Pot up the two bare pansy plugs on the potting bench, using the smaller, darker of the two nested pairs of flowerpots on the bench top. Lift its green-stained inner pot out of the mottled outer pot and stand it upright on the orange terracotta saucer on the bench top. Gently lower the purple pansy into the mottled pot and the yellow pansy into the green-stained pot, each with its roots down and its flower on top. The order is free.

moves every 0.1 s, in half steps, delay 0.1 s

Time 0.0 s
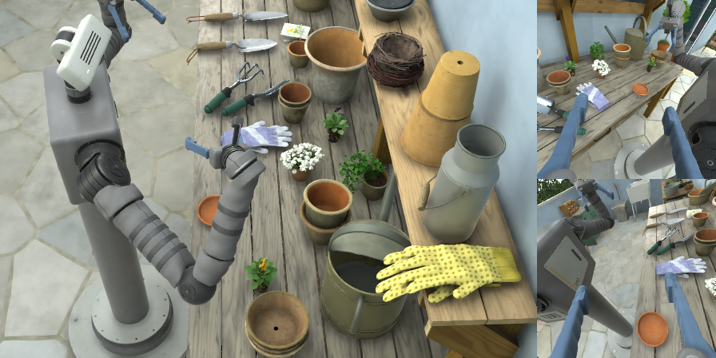C549 R470805549464547581593515533124e465843459 L413795653563545437431498428124e372846718

hold
L518508502500498502500
L545522503503492508500
L577536505506486513500
L601548506508482517500
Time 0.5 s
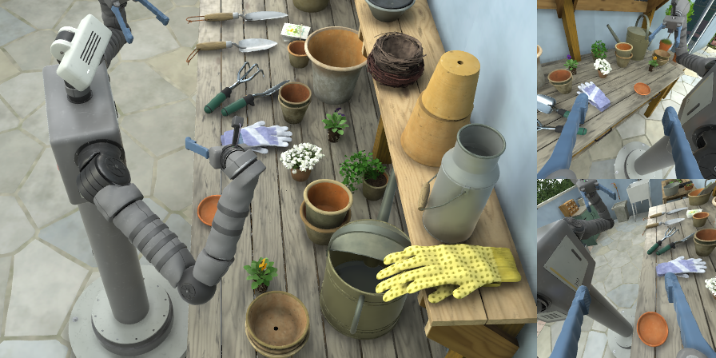C549 R470805549464547581593515533124e465843459 L417797653564547439432497427124e371846718

L616554508510480519500
L624558509510480519500e492466513
L626560511510478519500e502456514
L626560511508478519500e518450514
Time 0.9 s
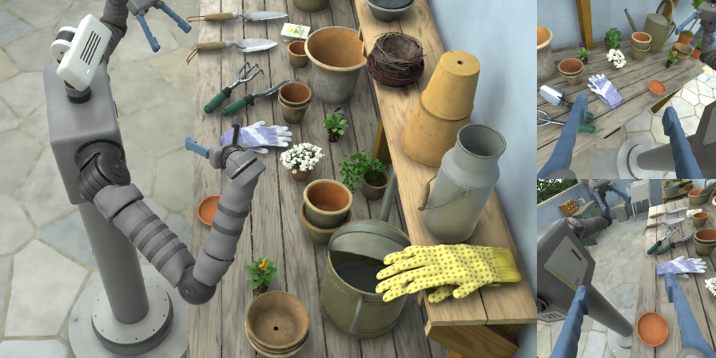C549 R470805549464547581593515533124e465843459 L435806654563558448440494420124e368842720

L626560509510476519500e534448512
L626558509510476519500e559454507
L626558509510476517500e582466498
L626558511510478517500e598478490
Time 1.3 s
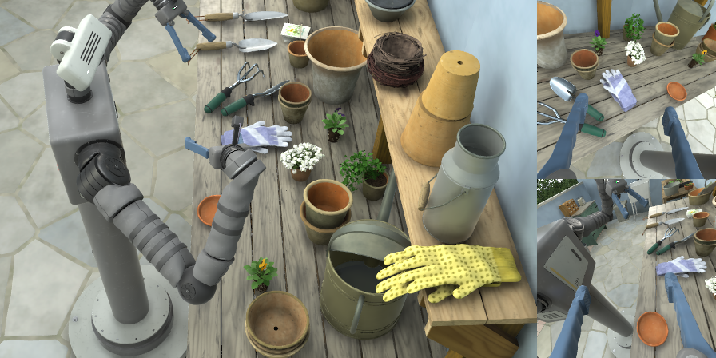C549 R470805549464547580593515533124e465843459 L456815656562568460452492413124e373833722

L626558509510478519500e607486483
L628558508510478519500
L628558508510476519500
L626558509510476519500
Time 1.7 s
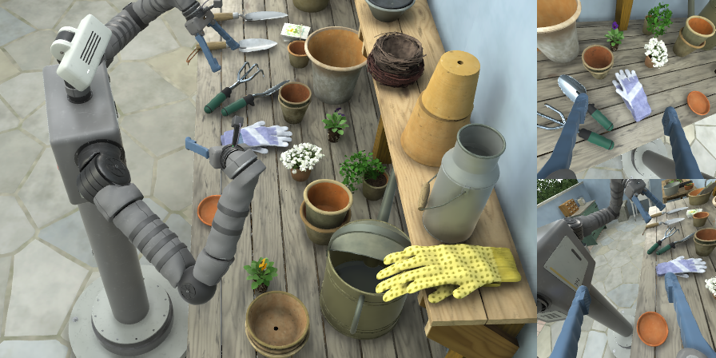C549 R470805549464547580593515533124e465843459 L477825657558576470463492407124e390830720

L626556509510476519500
L626556507510478519500
L626556507510478519500
L626558507510478519500
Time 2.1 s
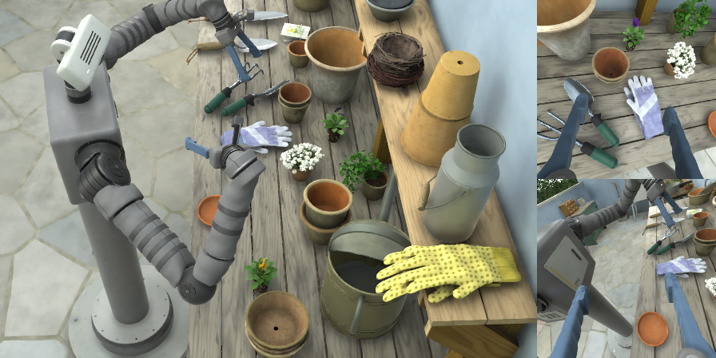C549 R470805549464547580593515533124e465843459 L497835659551584481476493403124e407827713

L624558507512478519500e595468440
L624558509512478519500e593456436
L614550508510480517500e583452437
L600542508510482513500e573458439
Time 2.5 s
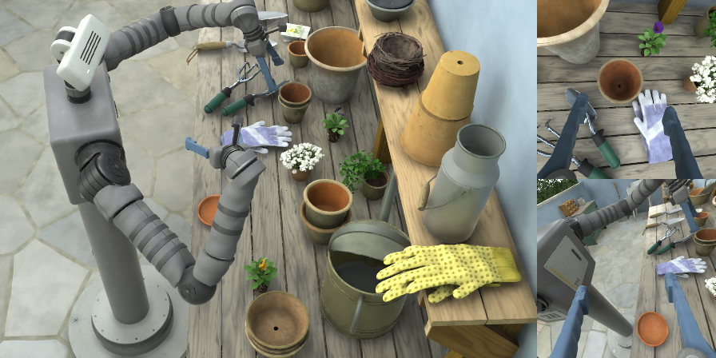C549 R470805549464547580593515533124e465843459 L517844660542590492488497401124e423823704

L571528505507486509500e551468453
L541516503
hold
hold
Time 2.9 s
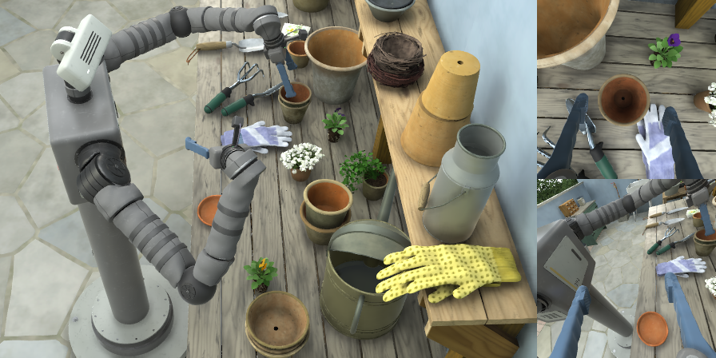C549 R470805549464547581593515533124e465843459 L528849660537593498495500400124e433817695

hold
hold
L508520503
L517540504
L519554506
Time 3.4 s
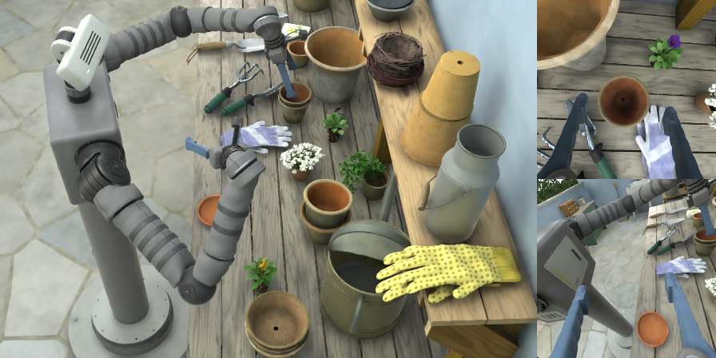C549 R470805549464547581593515533124e465843459 L529850661538593499495500400124e433817695

L517554504
L512548502
L510542501
L506528499
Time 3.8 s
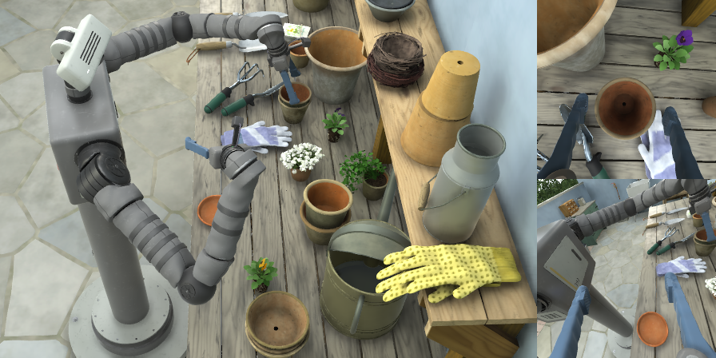C549 R470805549464547581593515533124e465843459 L532858661537593498496500400124e434821694

hold
hold
hold
hold
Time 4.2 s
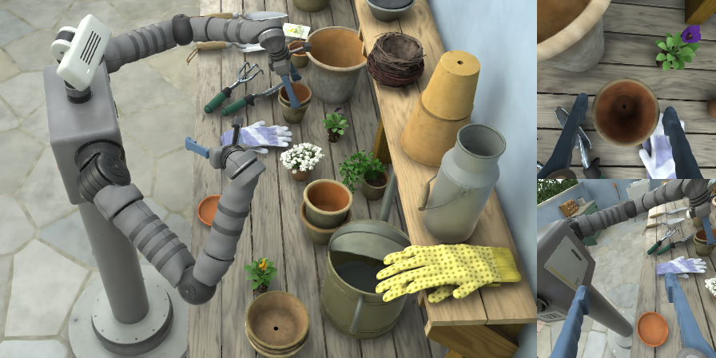C549 R470805549464547581593515533124e465843459 L533862661538593499496500400124e434823693

L500500500500500500478
hold
hold
hold
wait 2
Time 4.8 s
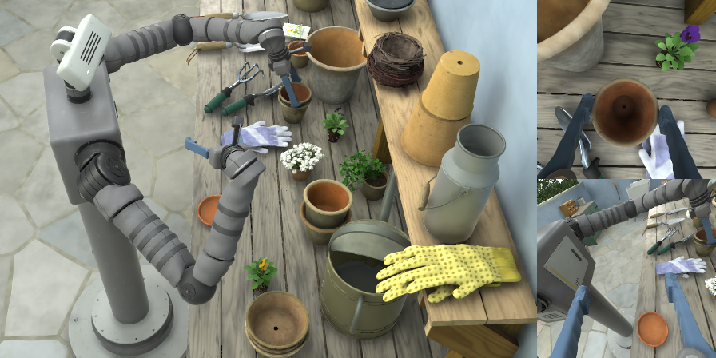C549 R470805549464547581593515533124e465843459 L533862661538593499495500400109e434823693

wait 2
L500498500500500500490
L500496500
L500494500
L500492500
L500490500
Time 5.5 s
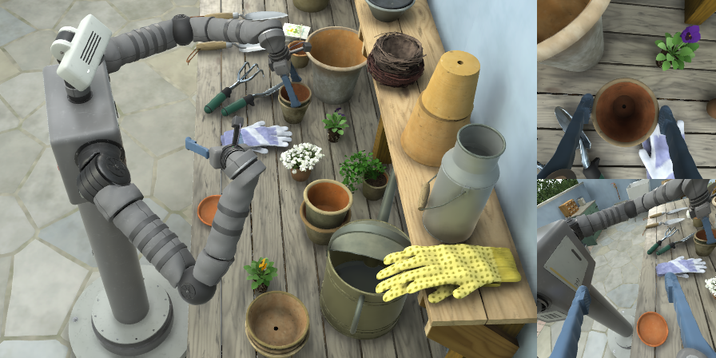C549 R470805549464547581593515533124e465843459 L533862661537593498495500400109e434823693

L500488500
L500486500
L500486500
hold
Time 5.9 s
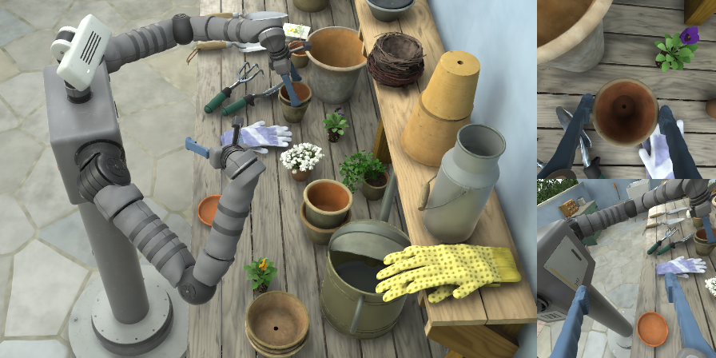C549 R470805549464547581593515533124e465843459 L533861661537593498496500400109e434823693

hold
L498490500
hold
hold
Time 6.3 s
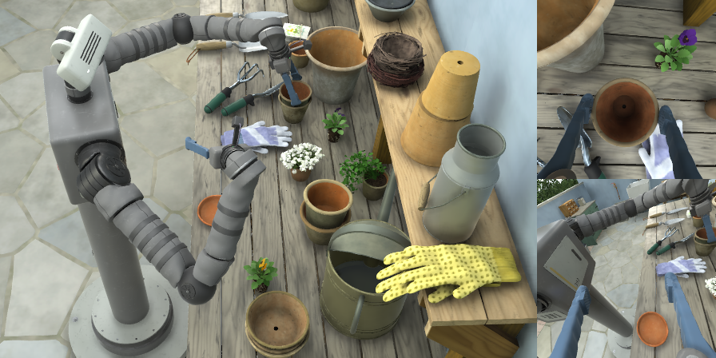C549 R470805549464547581593515533124e465843459 L533859661538593498495500400109e434822693

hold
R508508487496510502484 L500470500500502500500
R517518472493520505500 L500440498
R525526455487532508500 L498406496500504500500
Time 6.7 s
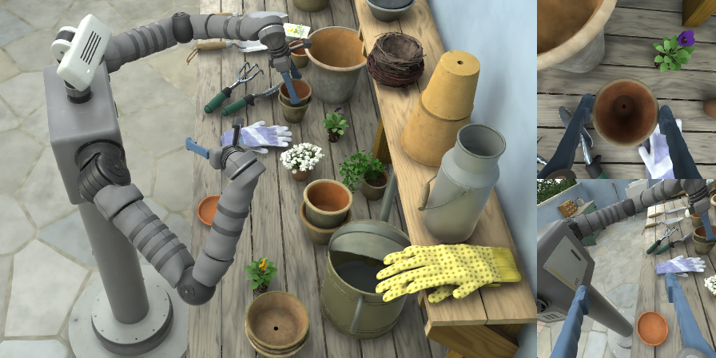C549 R471805548465547581594516530124e464843458 L533857661538593498495500400109e434821694

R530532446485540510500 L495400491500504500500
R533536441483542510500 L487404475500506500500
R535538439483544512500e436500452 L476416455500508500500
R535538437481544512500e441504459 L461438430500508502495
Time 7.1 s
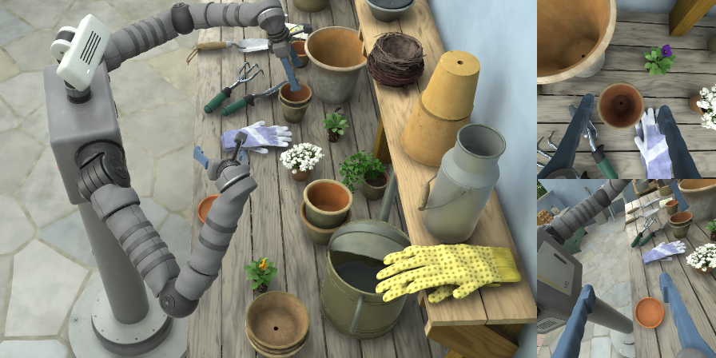C549 R476811539481552583597523508108e454843449 L531841659538592497492500400101e435811693

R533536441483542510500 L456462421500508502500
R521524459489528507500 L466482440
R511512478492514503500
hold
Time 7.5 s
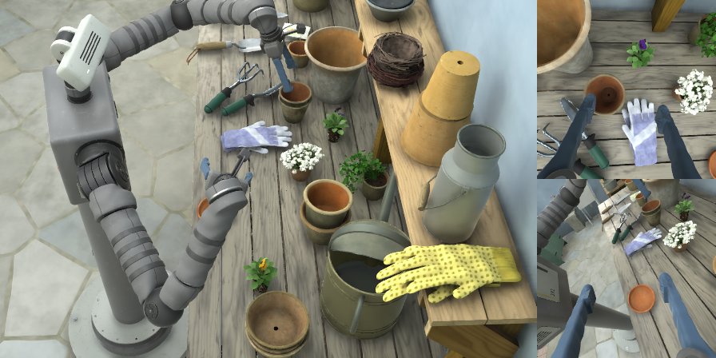C549 R480816530495558582595529486108e446844444 L525834648538593496488501401102e436807692

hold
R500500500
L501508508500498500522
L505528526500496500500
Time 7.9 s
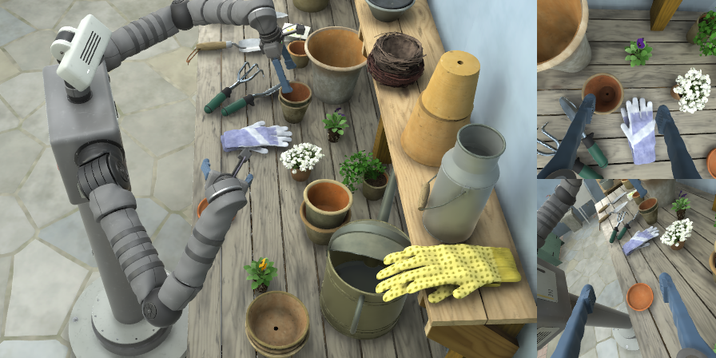C549 R480816530496559581595528484108e445843443 L525834647537593496488500401107e436806692

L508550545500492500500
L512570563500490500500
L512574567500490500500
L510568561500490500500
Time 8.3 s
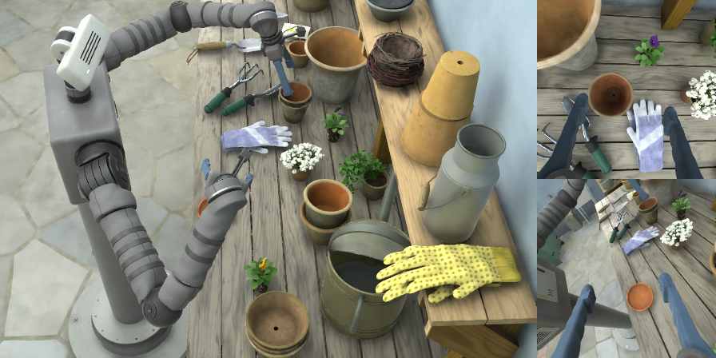C549 R480816530496559581595528485108e445843443 L526843655537593497492500400124e434810694

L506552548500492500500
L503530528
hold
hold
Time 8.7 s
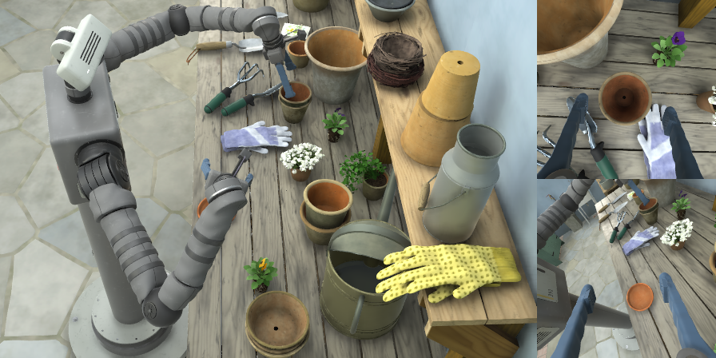C549 R480816530495559581595528485108e445843443 L528851662537593499496500400124e432816697

hold
hold
L514518498
L524534499
L528546499
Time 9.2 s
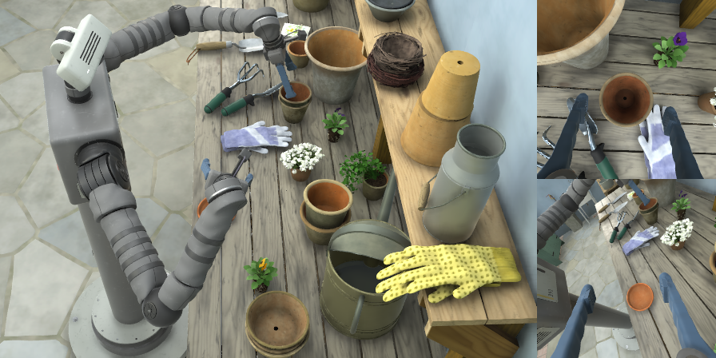C549 R480816530495559581595528485108e445843443 L529852662537593499496500400124e432816697

L522548499
L516544500
L510540501
L506526499
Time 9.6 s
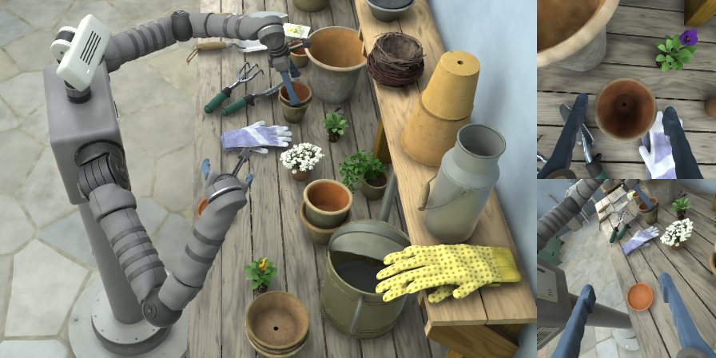C549 R480816530495559581595528485108e445843443 L532860662537593499496500400124e434820694

hold
hold
L500502500
hold
hold
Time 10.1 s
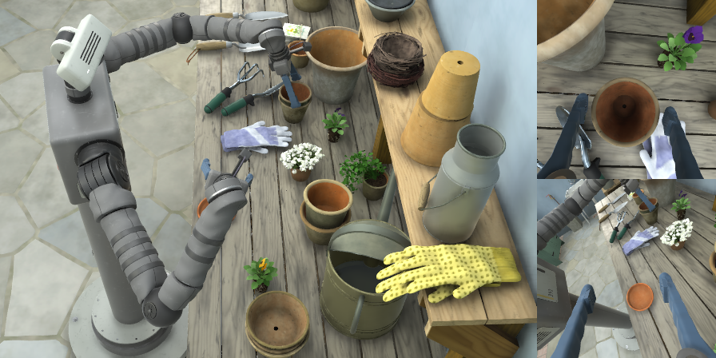C549 R480816530495559581595528485108e445843443 L533862662537593499497500400124e434822694

L500500500500500500478
hold
hold
hold
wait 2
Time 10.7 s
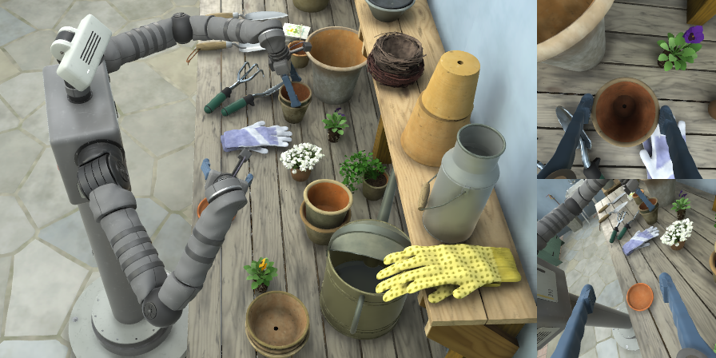C549 R480816530495559581595528485108e445843443 L533862662537593499497500400109e434822694

hold
L500496500
L500494500500500500490
L500492500
L500490500
L500490500
L500490500
L500490500
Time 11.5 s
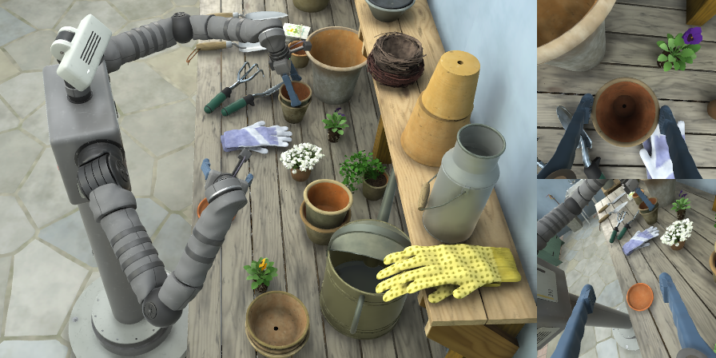C549 R480816530495559581595528485108e445843443 L533861662537593499497500400109e434821694

L500490500
L500492500
hold
hold
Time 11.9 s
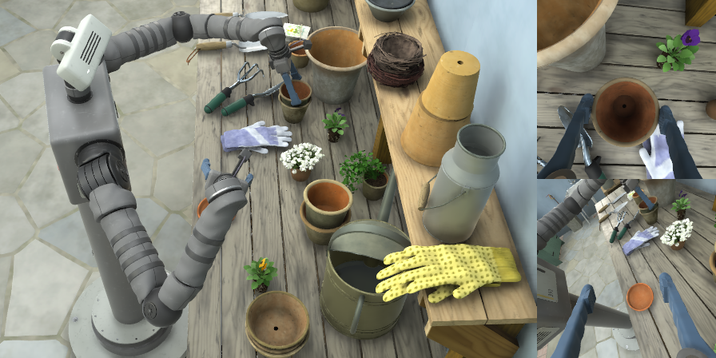C549 R480816530495559581595528485108e445843443 L533860662537593499496500400109e434821694

hold
R505508491496510502500 L500470500
R510516483493520505500 L500444500500502500500
R515526472489532507500 L500420500e507460495
R518532468487538510500 L498414498500504500500
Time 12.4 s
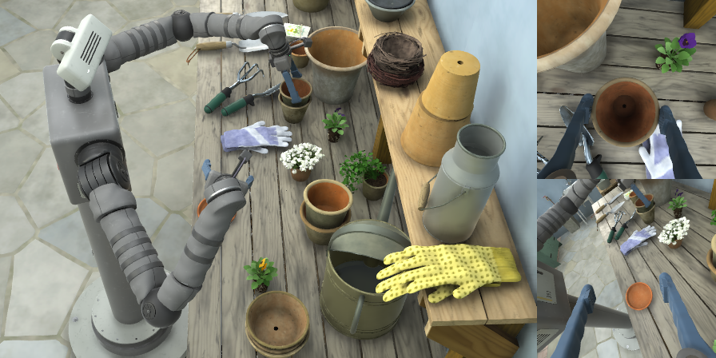C549 R481817529498560580594529480108e444844442 L533856662537593499496500400109e434818694

R520534463485542512500 L497410494500504500500
R522536463485542512500 L492410487500506500500
R521536461483544512500 L482422468500506500500
R522536463483544512500 L469438443500508500500
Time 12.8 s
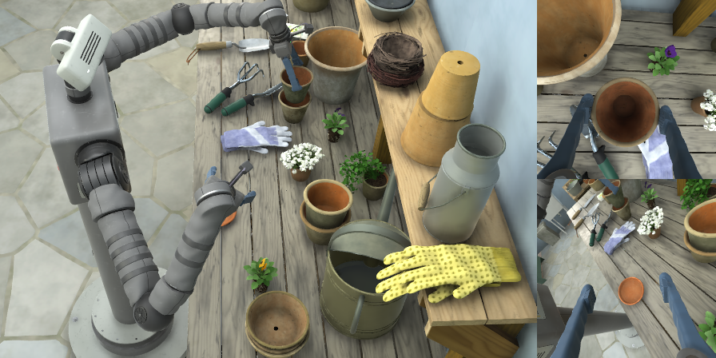C549 R484822523512566574585532458108e439845441 L532842661537593498494500400109e436810692

R519536461483544510500 L453464413500508500500
R519536461483542510500 L440486391500510500500
R519534461483542510500 L432504377500510500500
R521534461483544512500 L430512374500512500500
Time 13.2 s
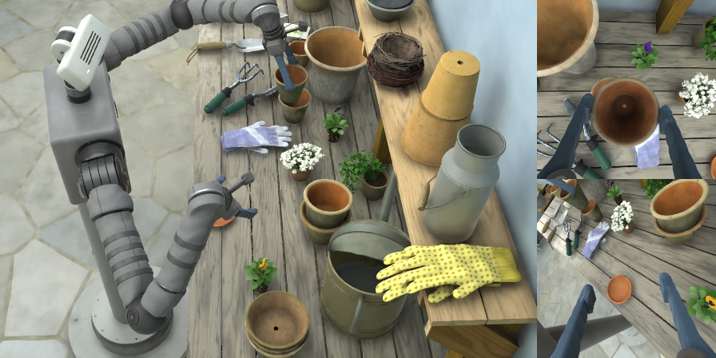C549 R488828517524573563569533435108e435846439 L526835649537593496489500401109e436806692

R521534461483544512500 L428514372498512500500
R519536461483544512500 L428514372498512502500e523516473
R519536461483544510500 L428514372498512502500
R519536459483544510500 L430514372500512502500
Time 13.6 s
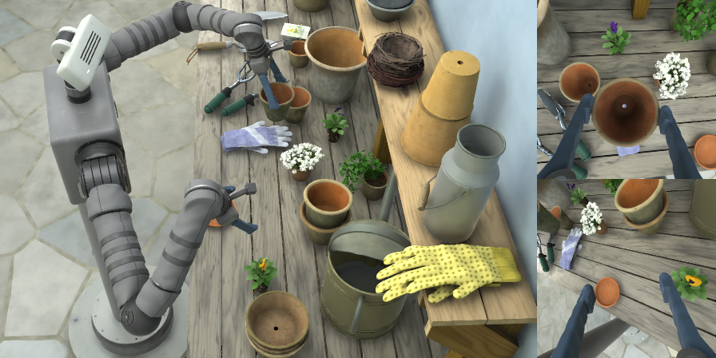C549 R491834511533581549549530418108e432843437 L514837628538592494483500401109e438808690

R517536460483542510500 L430512372500512500500
R517536460483542510500 L430512372500510500500
R517534460483544512500 L430512372498510500500
R517534462483544512500 L430514372498510502500e536488435
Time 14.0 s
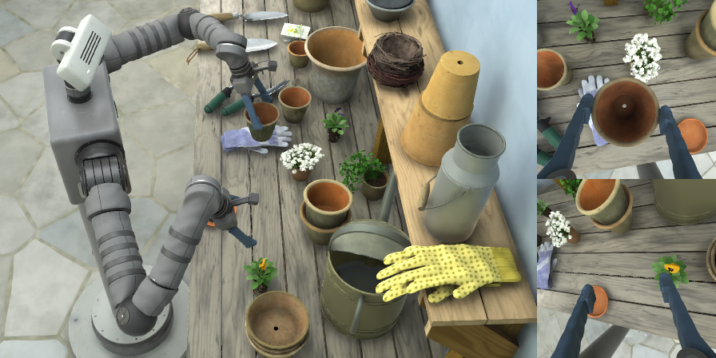C549 R494840504538587532525524406108e430839435 L503839607537593492477501403109e443809682

R519534461483544510500 L430512374498512500500
R517536460483542510500 L428512374500512500500
R517534460483544510500 L428512372500512500500
R517534460483544510500 L428512372500512500500
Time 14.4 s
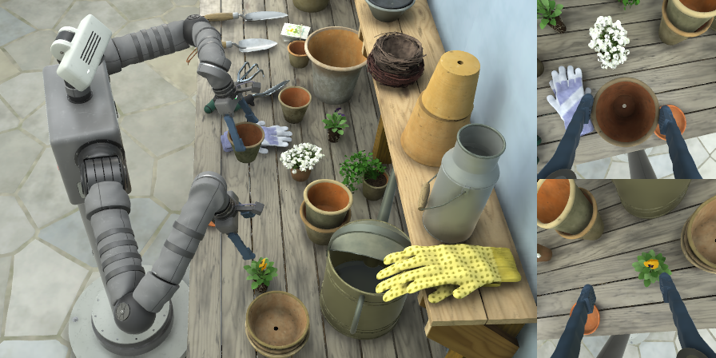C549 R497846498538592515500516401108e431833433 L491842586536593489471500404109e449808670

R517534460485544510500 L430516372500512500500e530482404
R515534462485542510500 L430524376500512500500
R514530466487536510500 L437544385498512500500
R511524472489530507500 L444566402498510502500e516516421
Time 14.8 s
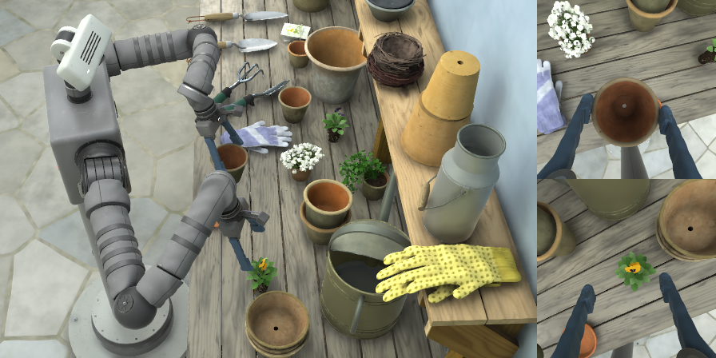C549 R500852491533594497474506404108e432824432 L479845565536593488465501406109e455805654

R508514481493520505500 L461578432498508502500e510526448
L477574461500506500500
L490552483
hold
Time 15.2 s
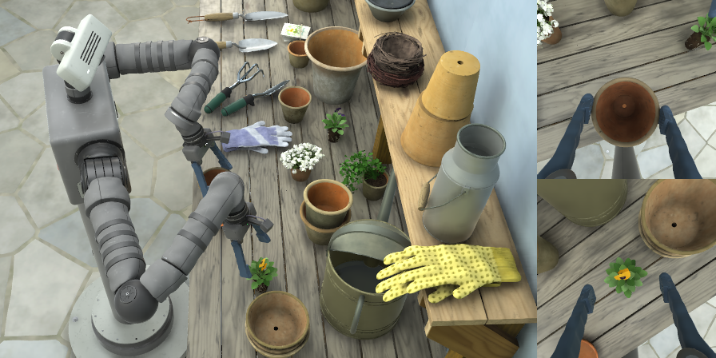C549 R501855487528595488461500408108e434817432 L472856552535593486461500408109e457809644

L498508498
hold
hold
hold
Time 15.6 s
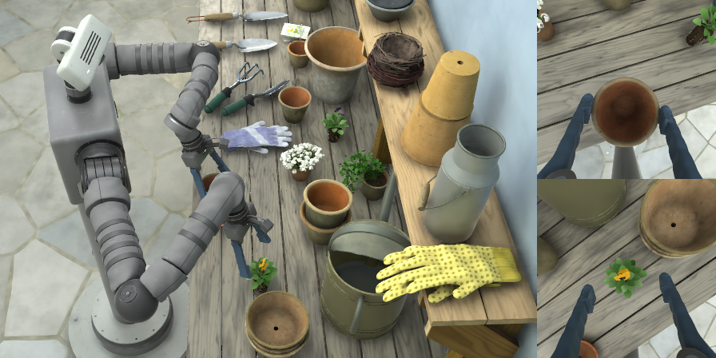C549 R501855487528595488461500408108e434817432 L471860551535593485460500408109e457811643

L500508500
L500518500e499504504
L500526500e499502506
L500528500e499500506
L500526502e499504506
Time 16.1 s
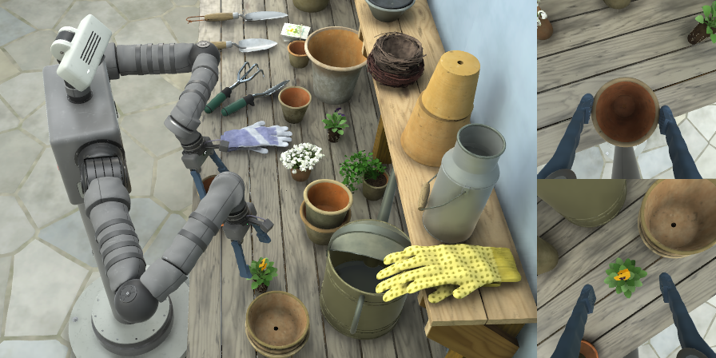C549 R501855487529595488461500408108e434817432 L471862551535593485460500408109e457811643

L500524500e500508504
Le500508504
hold
hold
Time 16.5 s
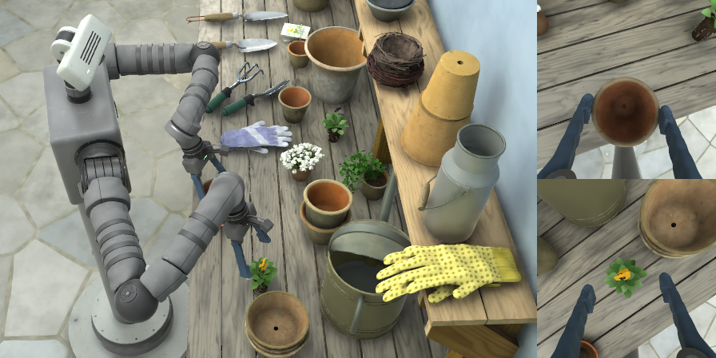C549 R501855487529595488461500408108e434817432 L471867551535593485460500408109e457812644

hold
L500500500500500500515
hold
hold
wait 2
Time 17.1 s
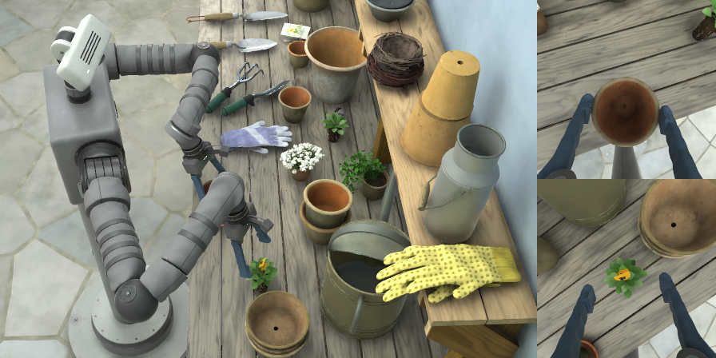C549 R501855487529595488461500408108e434817432 L472867551535593485460500408116e457812644

hold
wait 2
L500468502500496500484
L507438507500492500500
L529422527500488500500
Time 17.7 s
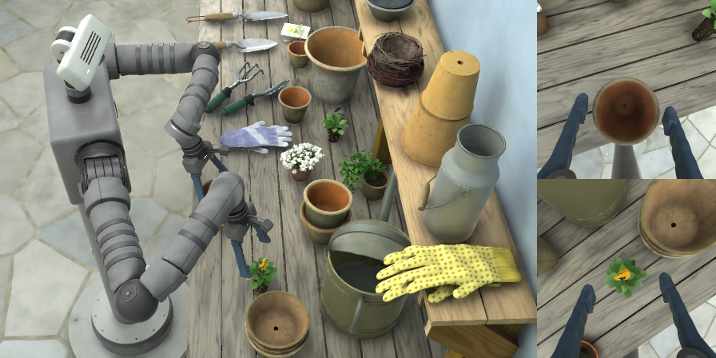C549 R501855487529595488461500408108e434817432 L472864551535593485461500408124e457812644

L555432554500484500500
L580456577500482500500
L594478591500482498500
L601494598500482498500
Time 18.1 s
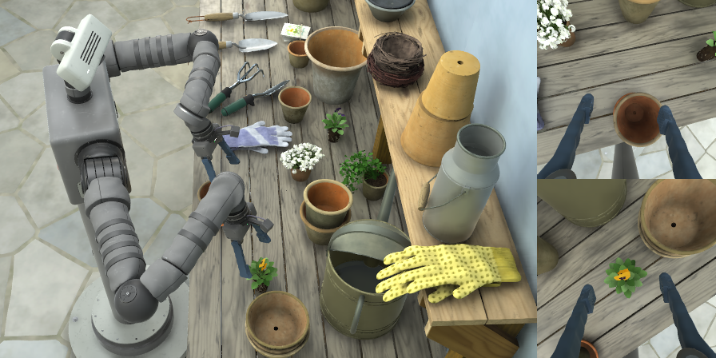C549 R501855487529595488461500408108e434817432 L481854560536593488469500405108e456804649

L603500602500484498500
L603502602500484498500
L603502602500484498500e483512557
L603502602500482498500e484512546
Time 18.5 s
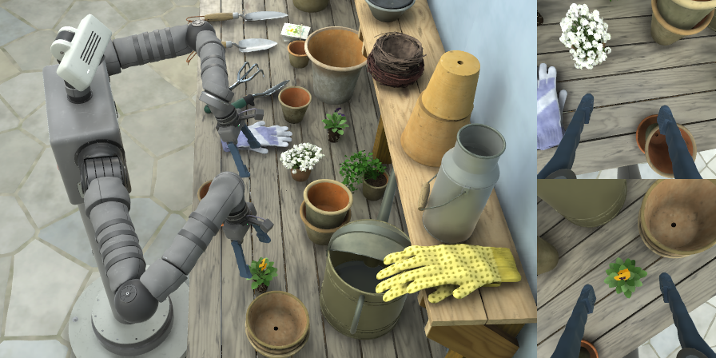C549 R501855487529595488461500408108e434817432 L498854576538592491478500402108e453804661

L605502602500482498500e485512540
L605500600500482498500e488508532
L603500600502484498500
L603500602502484498500
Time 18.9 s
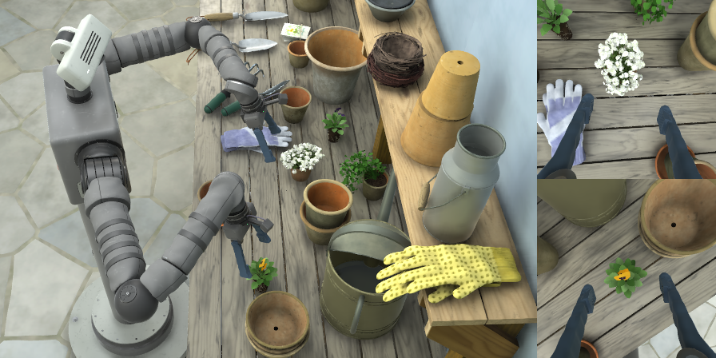C549 R501855487529595488461500408108e434817432 L515854593538592495488500401108e450806668

L603502602502484498500
L603500602500484496500
L603502602500482496500
L603502600500482496500
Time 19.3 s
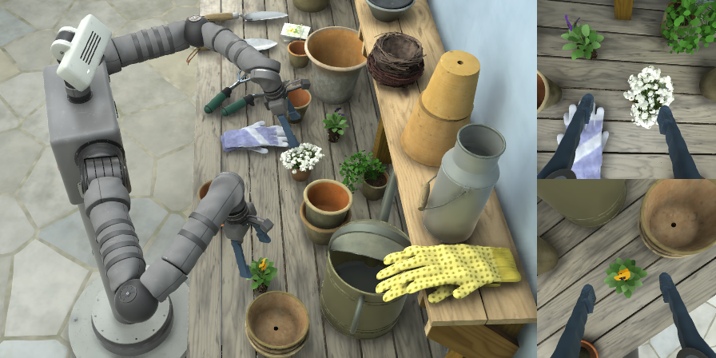C549 R501855487529595488461500408108e434817432 L532854609539592499497500400108e450807670

L603502600502482498500
L603502600502484498500
L603500598501484496500
L591500587501486496500
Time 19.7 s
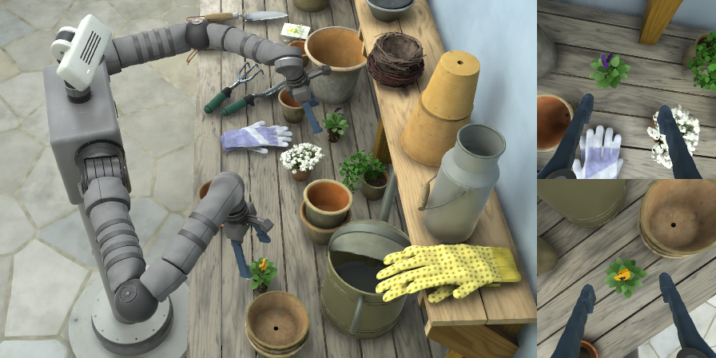C549 R501855487529595488461500408108e434817432 L549855626539592502506500400108e451807666

L575500571501488496500
L548498544
L525498521
L509498505500498498500
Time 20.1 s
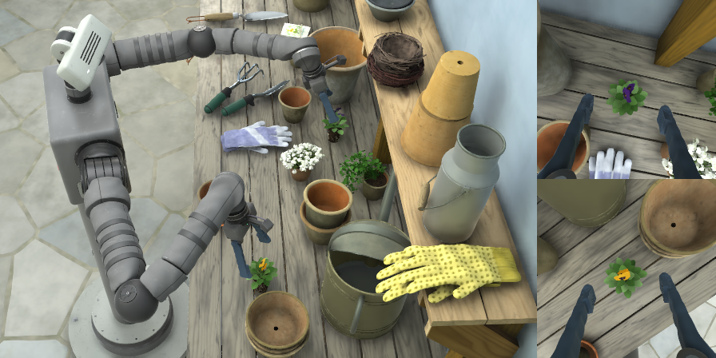C549 R501855487529595488461500408108e434817432 L561855637540591505512500401108e454806656

hold
hold
hold
L512526499
L522552499502502498500
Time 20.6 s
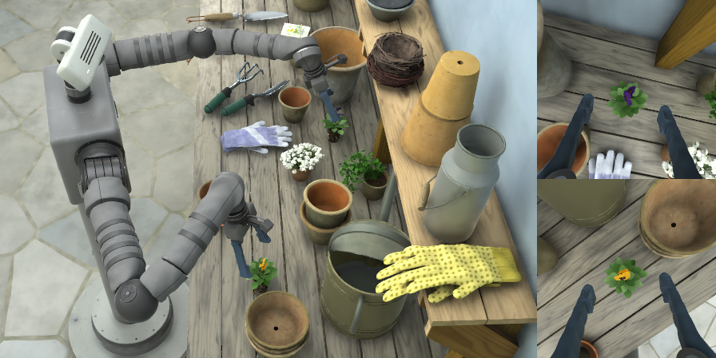C549 R501855487529595488461500408108e434817432 L561855637541591505513500401108e455806655

L528570499502504498500
L526572501
L522562501500502498500
L516552502500502498500
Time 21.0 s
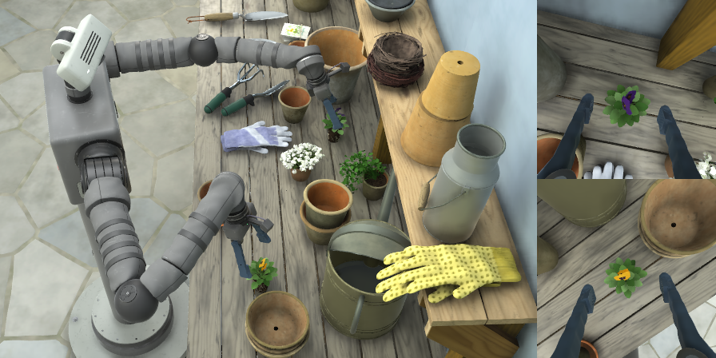C549 R501855487529595488461500408108e434817432 L565864637542591505511500401108e456811649

L510534501
hold
hold
hold
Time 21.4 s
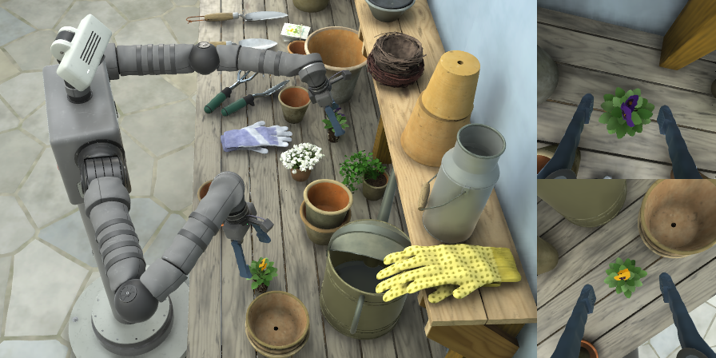C549 R501855487529595488461500408108e434817432 L567871637542591504511500401108e457814645

hold
L500500500500500500465
hold
hold
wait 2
